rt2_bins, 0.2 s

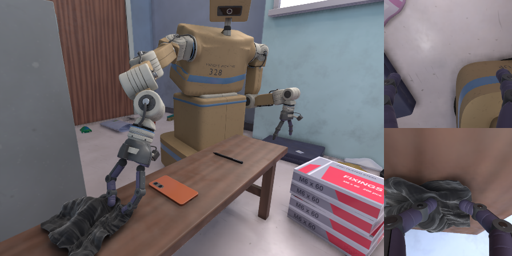R 566 -670 347, 22 -45 -87, 90 44 0, 30, tips 0 -23 146, 0 23 146. L 341 280 272, -6 0 -100, 0 -100 0, 126, tips 0 75 146, 0 -74 147. Camera 980 -738 646, -81 51 -29, 53 85 1

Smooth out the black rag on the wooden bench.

0 128 128 124 129 127 128 195 128 128 128 128 128 128 128 128 128 128 128 128 0 128 128 128 128 128 128
